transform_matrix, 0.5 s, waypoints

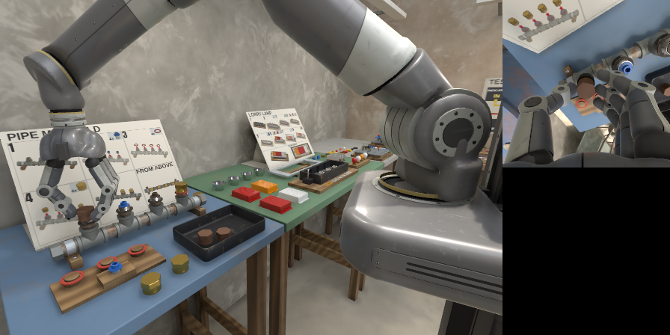R 684 219 964, 0 0 -100, -70 -71 0, 32, tips 0 -29 176, 30 25 178, 0 26 179, -30 26 178. Base. Camera 119 510 1199, 45 -85 -27, -88 -47 -1
matrix: 0.710 -0.705 0.001 0.684 -0.705 -0.710 0.004 0.219 -0.002 -0.004 -1.000 0.964; gripper: 0.032; thumb: 0.000 -0.029 0.176; index: 0.030 0.025 0.178; middle: 0.000 0.026 0.179; ring: -0.030 0.026 0.178
base: 0.000 0.000 0.000

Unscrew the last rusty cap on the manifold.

matrix: 0.969 -0.249 0.000 0.685 -0.249 -0.969 0.004 0.219 -0.001 -0.003 -1.000 0.965; gripper: 0.013; thumb: 0.000 -0.005 0.166; index: 0.030 0.013 0.174; middle: 0.000 0.011 0.174; ring: -0.030 0.014 0.175
